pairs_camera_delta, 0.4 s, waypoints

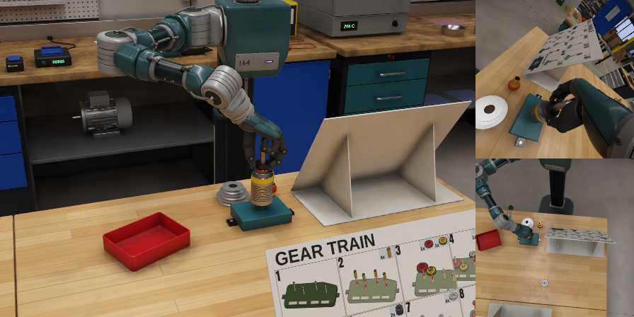R 58 9 1367, -2 92 40, 97 -8 24, 28, tips 15 25 124, 24 68 125, 6 69 125, -10 43 56, -22 42 51. Base. Camera 1583, 1 -91 -41

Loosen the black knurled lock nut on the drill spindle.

position x=+1 y=+0 z=+0 rotation rx=+1.3 ry=-46.7 rz=-20.8 grip=-15 thumb thumb_x=-1 thumb_y=+16 thumb_z=-4 index index_x=-2 index_y=-9 index_z=-2 middle middle_x=+0 middle_y=-8 middle_z=-3 ring ring_x=+0 ring_y=+0 ring_z=+0 little little_x=+0 little_y=+0 little_z=+0 | base forward=+0 left=+0 turn_left=+0.0
